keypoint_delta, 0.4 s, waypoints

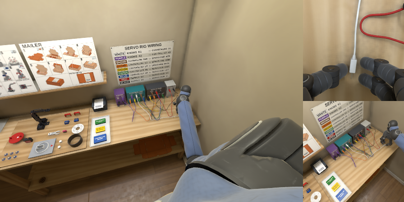R 248 905 747, -1 100 0, -18 0 98, 19, tips 0 -21 176, 15 20 178, -15 20 178. Base. Head -34 45. Camera 944, 0 71 70, 100 0 0

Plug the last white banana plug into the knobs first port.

R499521499501500496500499504t500500500i500500500m500501500 B500500500 E501500
